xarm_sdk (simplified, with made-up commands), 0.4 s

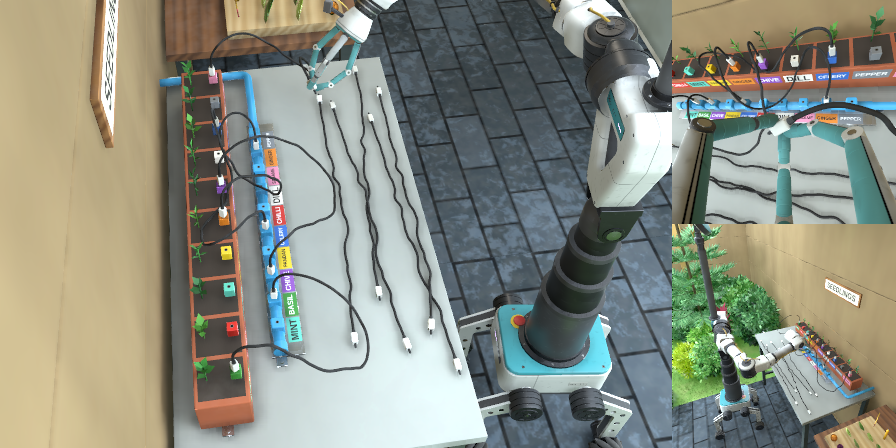R 667 -289 1078, 59 38 -71, -15 -81 -56, 9, tips 0 -14 198, -3 7 194, -9 5 198. Base. Camera 617 1095 2294, 0 -62 -78, -100 0 0
arm.set_servo_cartesian([667.0, -288.9, 1077.7, -141.6, -25.0, -29.1])
arm.set_gripper_position(42)
arm.move_thumb(0.0, -13.6, 198.3)
arm.move_index(-3.1, 7.5, 194.2)
arm.move_middle(-9.0, 5.4, 198.0)
base.move(0.0, 0.0, 0.0)

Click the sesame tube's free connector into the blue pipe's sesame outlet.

arm.set_servo_cartesian([782.7, -283.5, 1138.8, -147.6, -41.8, -19.0])
arm.set_gripper_position(223)
arm.move_thumb(0.0, 21.5, 182.3)
arm.move_index(-28.3, -16.6, 176.1)
arm.move_middle(29.7, -15.9, 175.0)
base.move(0.1, -0.2, 0.0)
